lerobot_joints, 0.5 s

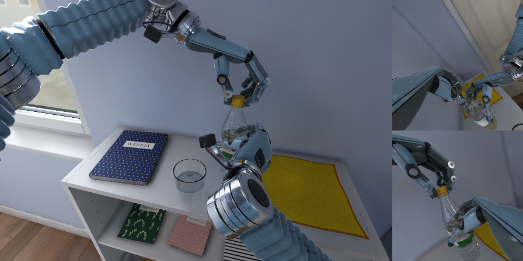R joints 38 13 -45 124 -27 -94 116, 529 43 141, 58 67 -47, 78 -62 8, 58, tips 17 51 129, 24 125 127, 6 126 128, -11 124 122, -27 121 106. L joints 91 60 -64 79 133 -69 -45, 530 46 253, -1 -3 -100, -12 99 -2, 22, tips 20 -73 127, 25 -112 127, 6 -111 127, -11 -105 123, -28 -108 106. Torso joints 517. Camera 107 23 444, 80 21 -56, 26 -97 0
{"right_j1.pos": 38.2, "right_j2.pos": 13.1, "right_j3.pos": -45.3, "right_j4.pos": 124.3, "right_j5.pos": -26.5, "right_j6.pos": -94.2, "right_j7.pos": 115.8, "right_grip.pos": 54, "right_thumb_x.pos": 16.9, "right_thumb_y.pos": 50.9, "right_thumb_z.pos": 129.5, "right_index_x.pos": 24.5, "right_index_y.pos": 124.6, "right_index_z.pos": 127.4, "right_middle_x.pos": 6.1, "right_middle_y.pos": 125.8, "right_middle_z.pos": 127.5, "right_ring_x.pos": -11.3, "right_ring_y.pos": 124.5, "right_ring_z.pos": 122.1, "right_little_x.pos": -27.4, "right_little_y.pos": 121.1, "right_little_z.pos": 105.9, "left_j1.pos": 91.1, "left_j2.pos": 60.2, "left_j3.pos": -63.9, "left_j4.pos": 78.6, "left_j5.pos": 133.1, "left_j6.pos": -68.7, "left_j7.pos": -44.9, "left_grip.pos": 20, "left_thumb_x.pos": 20.2, "left_thumb_y.pos": -73.1, "left_thumb_z.pos": 127.4, "left_index_x.pos": 24.5, "left_index_y.pos": -111.9, "left_index_z.pos": 127.5, "left_middle_x.pos": 6.2, "left_middle_y.pos": -111.2, "left_middle_z.pos": 127.2, "left_ring_x.pos": -11.1, "left_ring_y.pos": -105.3, "left_ring_z.pos": 122.6, "left_little_x.pos": -28.0, "left_little_y.pos": -107.8, "left_little_z.pos": 106.4, "t1.pos": 516.6}

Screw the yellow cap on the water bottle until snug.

{"right_j1.pos": 38.3, "right_j2.pos": 13.4, "right_j3.pos": -44.8, "right_j4.pos": 124.7, "right_j5.pos": -25.6, "right_j6.pos": -93.9, "right_j7.pos": 115.3, "right_grip.pos": 40, "right_thumb_x.pos": 16.2, "right_thumb_y.pos": 65.3, "right_thumb_z.pos": 128.7, "right_index_x.pos": 23.7, "right_index_y.pos": 110.3, "right_index_z.pos": 126.2, "right_middle_x.pos": 6.3, "right_middle_y.pos": 117.0, "right_middle_z.pos": 126.1, "right_ring_x.pos": -11.2, "right_ring_y.pos": 121.1, "right_ring_z.pos": 122.2, "right_little_x.pos": -27.3, "right_little_y.pos": 121.8, "right_little_z.pos": 105.9, "left_j1.pos": 94.2, "left_j2.pos": 47.6, "left_j3.pos": -63.7, "left_j4.pos": 54.8, "left_j5.pos": 139.5, "left_j6.pos": -91.0, "left_j7.pos": -68.2, "left_grip.pos": 6, "left_thumb_x.pos": 15.2, "left_thumb_y.pos": -86.7, "left_thumb_z.pos": 121.7, "left_index_x.pos": 23.9, "left_index_y.pos": -97.8, "left_index_z.pos": 124.5, "left_middle_x.pos": 6.5, "left_middle_y.pos": -103.3, "left_middle_z.pos": 125.3, "left_ring_x.pos": -11.1, "left_ring_y.pos": -105.1, "left_ring_z.pos": 122.6, "left_little_x.pos": -27.9, "left_little_y.pos": -107.7, "left_little_z.pos": 106.4, "t1.pos": 513.9}
